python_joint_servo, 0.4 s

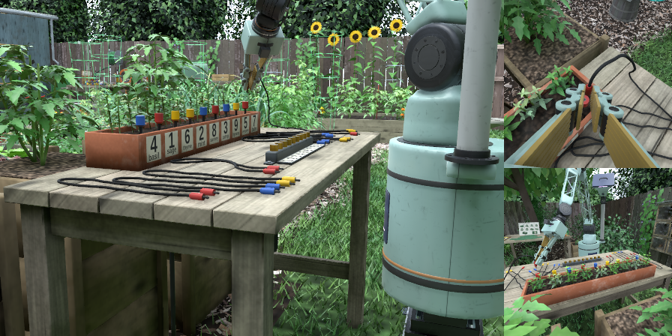R joints 35 29 119 49 -14 -35, 701 -551 192, 43 -53 -73, -79 -62 -2, 11. Torso joints 33. Camera 20 1204 228, 35 -92 -18, -93 -36 1
arm.servo_j([0.619, 0.498, 2.069, 0.851, -0.237, -0.607])
arm.gripper.move(0.011)
torso.move(0.033)

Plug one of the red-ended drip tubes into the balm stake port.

arm.servo_j([0.578, 0.536, 2.084, 0.889, -0.349, -0.582])
arm.gripper.move(0.000)
